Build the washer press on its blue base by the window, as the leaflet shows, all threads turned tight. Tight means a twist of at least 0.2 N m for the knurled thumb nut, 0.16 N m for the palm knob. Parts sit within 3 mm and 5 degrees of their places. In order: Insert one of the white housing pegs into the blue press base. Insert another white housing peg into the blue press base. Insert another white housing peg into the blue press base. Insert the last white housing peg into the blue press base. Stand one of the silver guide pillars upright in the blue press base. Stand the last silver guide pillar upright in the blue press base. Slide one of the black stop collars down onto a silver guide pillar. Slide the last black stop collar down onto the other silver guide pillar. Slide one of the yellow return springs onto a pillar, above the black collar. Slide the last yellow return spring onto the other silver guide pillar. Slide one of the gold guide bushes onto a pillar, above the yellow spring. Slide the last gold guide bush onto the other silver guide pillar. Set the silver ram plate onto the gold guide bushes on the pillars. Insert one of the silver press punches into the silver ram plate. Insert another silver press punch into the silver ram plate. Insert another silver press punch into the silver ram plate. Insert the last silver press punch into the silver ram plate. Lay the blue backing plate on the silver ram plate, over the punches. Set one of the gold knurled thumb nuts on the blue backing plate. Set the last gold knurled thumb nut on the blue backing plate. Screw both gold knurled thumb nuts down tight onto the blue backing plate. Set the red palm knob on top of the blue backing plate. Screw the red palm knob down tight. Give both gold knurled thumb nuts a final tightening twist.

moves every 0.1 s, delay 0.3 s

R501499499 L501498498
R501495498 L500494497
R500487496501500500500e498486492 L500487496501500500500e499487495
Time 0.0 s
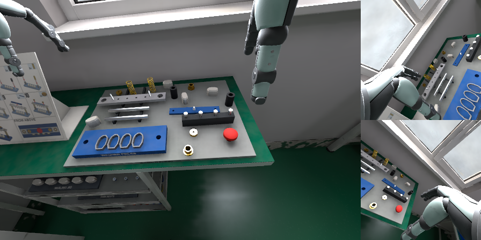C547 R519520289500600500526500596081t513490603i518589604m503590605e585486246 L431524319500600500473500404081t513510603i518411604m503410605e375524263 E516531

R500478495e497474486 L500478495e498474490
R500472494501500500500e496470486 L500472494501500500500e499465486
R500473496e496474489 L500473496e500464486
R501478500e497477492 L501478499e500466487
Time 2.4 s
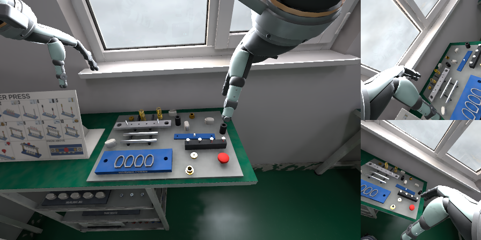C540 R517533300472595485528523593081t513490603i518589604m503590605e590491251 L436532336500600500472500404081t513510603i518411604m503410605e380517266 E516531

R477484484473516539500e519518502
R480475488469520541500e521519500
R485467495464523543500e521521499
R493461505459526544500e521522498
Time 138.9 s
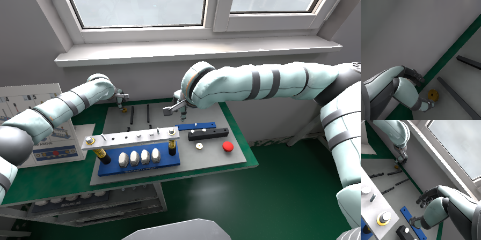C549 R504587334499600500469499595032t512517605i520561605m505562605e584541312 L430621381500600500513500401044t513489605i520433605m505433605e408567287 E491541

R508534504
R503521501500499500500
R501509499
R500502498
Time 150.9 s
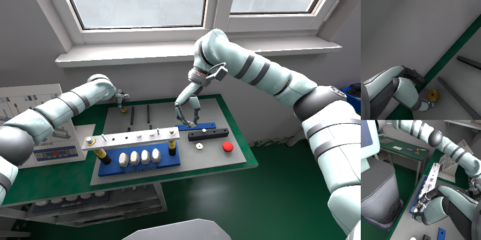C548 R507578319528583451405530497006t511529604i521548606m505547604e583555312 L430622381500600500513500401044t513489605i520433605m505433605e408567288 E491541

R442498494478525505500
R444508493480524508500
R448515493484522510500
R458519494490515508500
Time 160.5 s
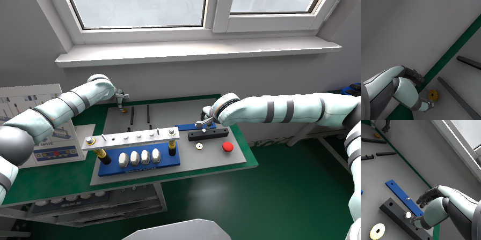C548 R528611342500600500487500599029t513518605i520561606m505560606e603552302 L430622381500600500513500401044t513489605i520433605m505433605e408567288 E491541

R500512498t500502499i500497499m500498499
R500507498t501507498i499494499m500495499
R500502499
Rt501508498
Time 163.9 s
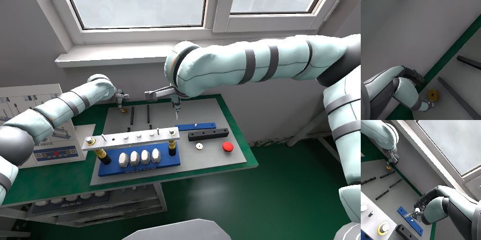C548 R496574330500600500485500599006t513530604i520548606m506549606e574527313 L430622381500600500513500401044t513489605i520433605m505433605e408567288 E491541

R443500478t500509497i500497499e441504492
R449507480
R457512483t500510497
R471514488
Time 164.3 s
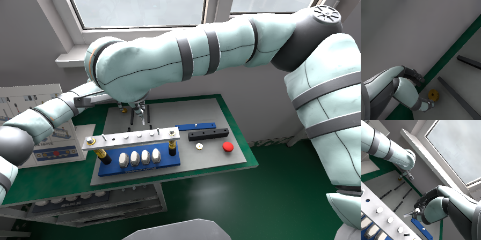C548 R470571320501600500485500599006t512530604i520547605m505549605e546521312 L430621381500600500513500401044t513489605i520433605m505433605e408567288 E491541

R485513494
R495509498
R500504499
hold
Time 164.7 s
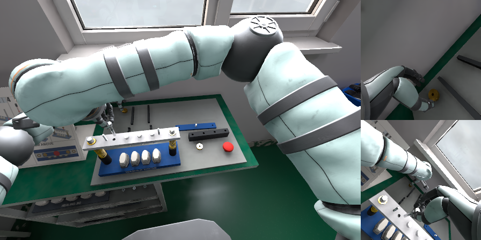C548 R451576313501600500484500599006t512530604i521547605m505550605e527523307 L430622381500600500513500401044t513489605i520433605m505433605e409567288 E491541

hold
hold
Rt500508497
hold
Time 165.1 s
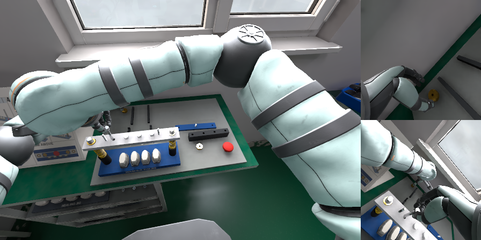C548 R449579312500600500484500599006t512530604i521548605m505550605e525526307 L430622381500600500513500401044t513489605i520433605m505433605e409567288 E491541

hold
Rt500510497i499496499m500493497
Rt501512496i498496498
R503498499m500492496
hold
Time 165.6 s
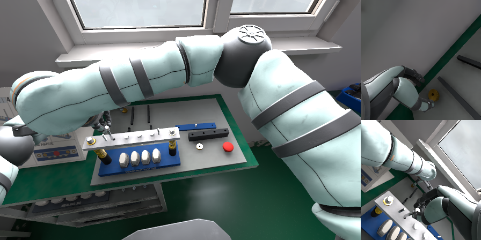C548 R449579312500600500484500599006t512530604i521547605m505549605e525526307 L430622381500600500513500401044t513489605i520433605m505433605e409567288 E491541

Rt500508497i500497499m499494497
hold
hold
R503500501496500502500
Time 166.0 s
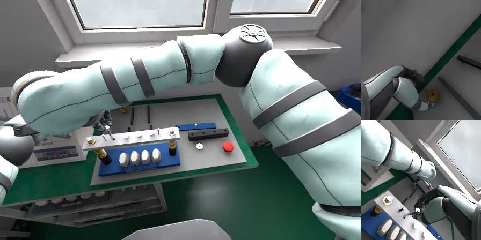C548 R449579312500600500484500599006t513530604i520547605m506549605e525525307 L430622381500600500513500401044t513489605i520433605m505433605e409567288 E491541

R504501504491500504500
R506501508486499507500
R507502509484499508500
R506503506489500505500
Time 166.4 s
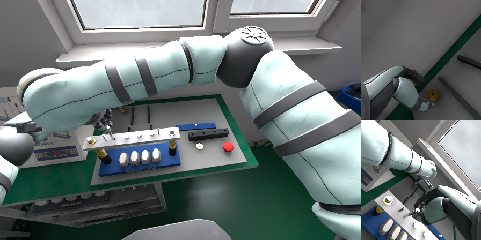C548 R450579313498600495484504599006t513530604i520547605m505549605e527526308 L430622381500600500513500401044t513489605i520433605m505433605e409567288 E491541

R504503503495500502500
R501501500500500500500
R500499498505500498500
R498498493511500495500
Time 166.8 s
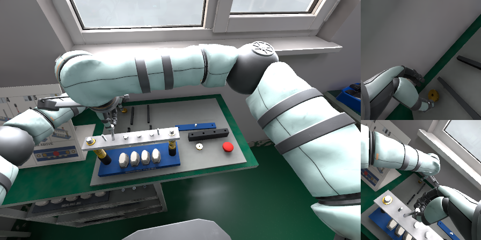C548 R451581315490597477482521596006t513530604i520547605m505549605e534533312 L430622381500600500513500401044t513489605i520433605m505433605e408567287 E491541

R496498489516500492500e478487489
R496498489516500491500e475488487
R497498490513500493500
R499499494508500496500
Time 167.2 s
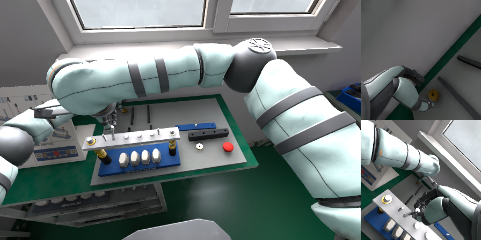C548 R450581314495599488483511598006t513530604i520547605m505549605e532532311 L430622381500600500513500401044t513489605i520433605m505433605e408567288 E491541

hold
R501498499
R501498499
hold
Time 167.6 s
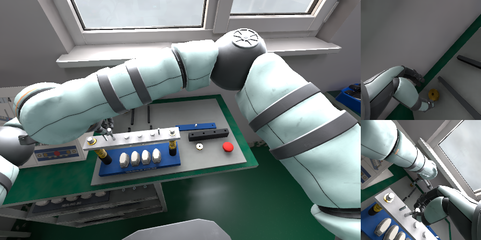C548 R449582312504600504483497599006t513530604i520547605m505549605e524527307 L430622381500600500513500401044t513489605i520433605m505433605e409567288 E491541

hold
hold
R502504499
R502511499
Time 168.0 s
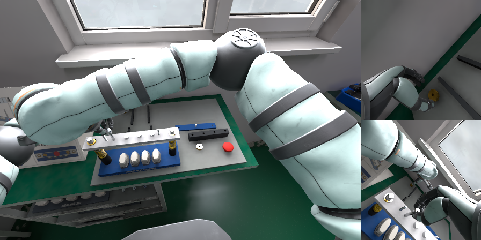C548 R449581312504600504484497599006t513530604i520547605m505549605e523527306 L430622381500600500513500401044t513489605i520433605m505433605e409567288 E491541

R501517499
R501519499
R501514499
R502509499
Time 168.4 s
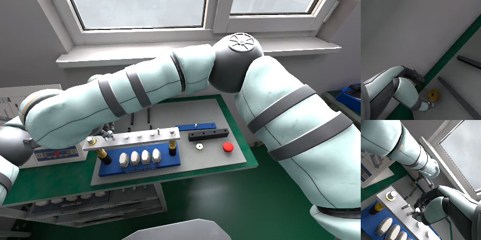C548 R449585312504600504484497599006t513530604i520547605m505549605e523528307 L430622381500600500513500401044t513489605i520433605m505433605e409567288 E491541

hold
R501499499
hold
hold
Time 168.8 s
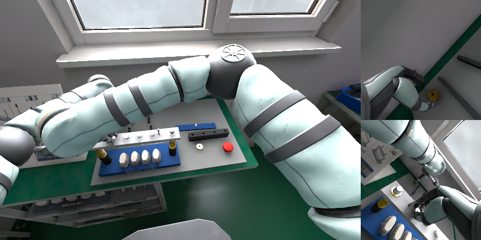C548 R449592312504600504484497599006t513530604i520547605m505549605e522532307 L430622381500600500513500401044t513489605i520433605m505433605e409567288 E491541

hold
Rt500504499i499498500m500497499
R502497499t500499500i500499500m500499500
R502496499i500501500m500501500
R501495499t500499500i500502500m500502500
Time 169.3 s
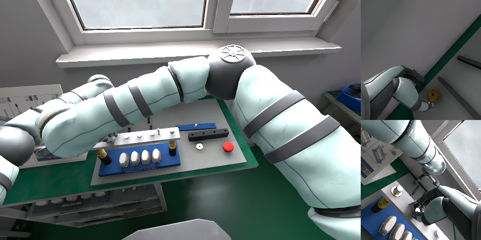C548 R449592312504600504484497599006t513530604i520547605m505549605e522533307 L430622381500600500513500401044t513489605i520433605m505433605e409567288 E491541

R501491499t500499500i500503500m500503500
R501486499t500497500i500503500m500503500
R501482499t500493500i500509500m500507500
R501480499
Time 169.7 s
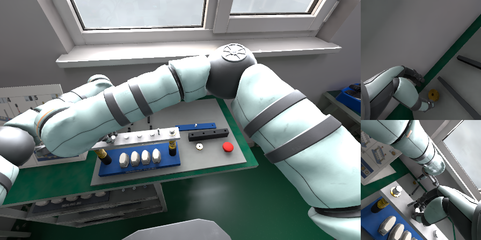C548 R449591312504600504484497599009t513528604i520548605m505551605e522532307 L430622381500600500513500401044t513489605i520433605m505433605e409567288 E491541

R501485499t500495500
Ri500503500
hold
hold
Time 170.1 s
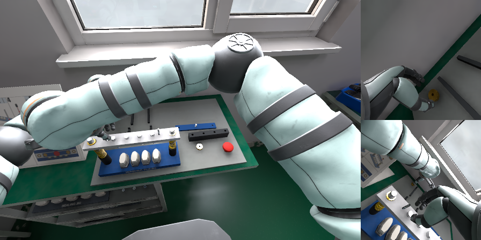C548 R449584312504600504483497599022t512522604i520556605m505557605e523527306 L430622381500600500513500401044t513489605i520433605m505433605e409567288 E491541

Rm501501500
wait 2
Rt500496501i499505501m500497498
Rt500488502i497514502m499486489
Rt500478501i495523501m499478473
Rt501475498i496523498m499483468
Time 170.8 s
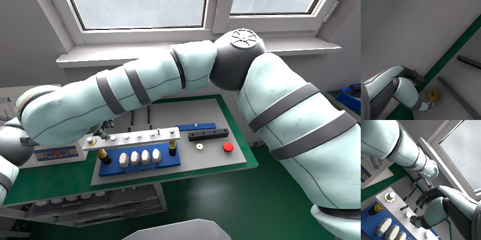C548 R449583312504600504484497599027t512520604i520559605m506559605e523527306 L430622381500600500513500401044t513489605i520433605m505433605e409567288 E491541

Rt501481497i495515496m501493474
Rm501499484
Rt500496499m501499492
Rm500499496
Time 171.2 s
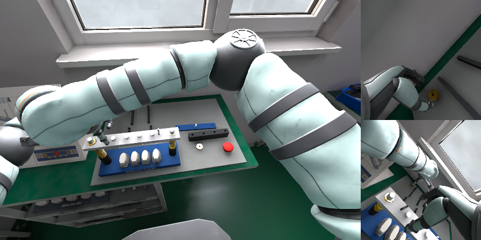C548 R449583312504600504484497599048t512500606i516582606m504538580e523527306 L430622381500600500513500401044t513489605i520433605m505433605e409567288 E491541

R502498499t500502501i500497501
R505497501t500508501i500492496m500500499
R510496504t500510498i500489491
R522497512t500511493i500490487e523506512
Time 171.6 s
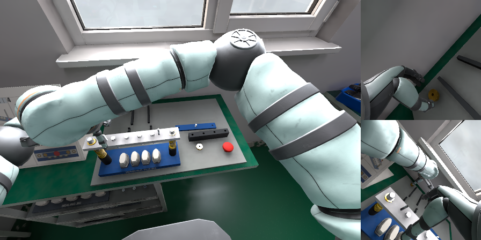C548 R449583312504600504484497599059t513490603i513585605m505536564e523527306 L430622381500600500513500401044t513489605i520433605m505433605e409567288 E491541

R535499521499501501500t500508494i500491489
R546504527i500497494
R551508530t495498492i500497498
R552512531499501500500
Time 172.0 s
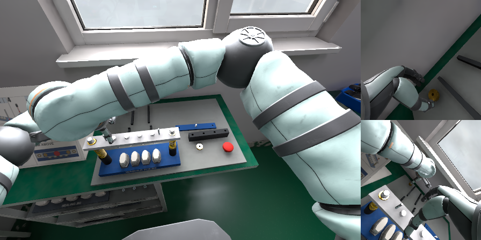C548 R454582315504600504483497599042t512499602i513572597m505536563e529527309 L430622381500600500513500401044t513489605i520433605m505433605e409567288 E491541

R552516531499502500500t499499488
R551519530t500501493
R550521529500501500500t500503495
R549524529500501501500t500504498
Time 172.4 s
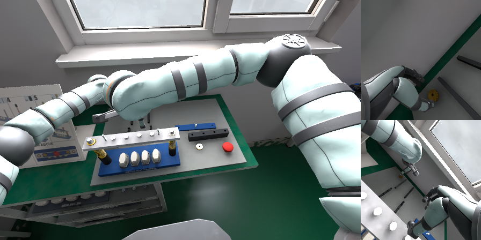C548 R475586328502600502485498599032t513507598i513567592m505536563e551532315 L430622381500600500513500401044t513489605i520433605m505433605e408567288 E491541

R548527529499501501500t500502500i501497499m500500499
R546531527t500501500i500500499m500500499
R542535525500502500500t500501499i500501500m499500500
R536539521m500500501
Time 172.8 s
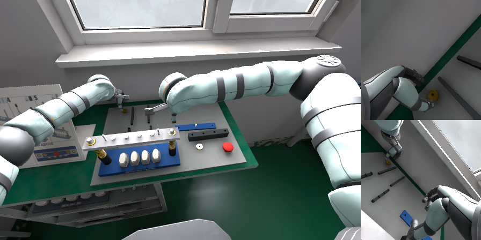C548 R497596342501600501486499599029t513510591i513567592m505536563e574541315 L430622381500600500513500401044t513489605i520433605m505433605e408567288 E491541

R529540517500501501500
R518534511
R509526505
R503515501
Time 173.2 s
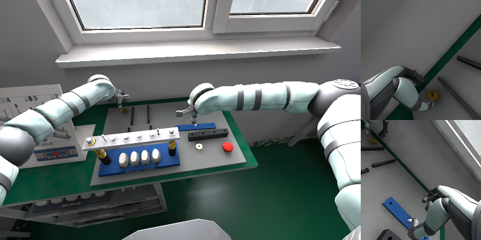C548 R515612354501600500488500599028t513511591i513567591m505536562e589552310 L430622381500600500513500401044t513489605i520433605m505433605e408567288 E491541

R500505499
hold
hold
R500498499
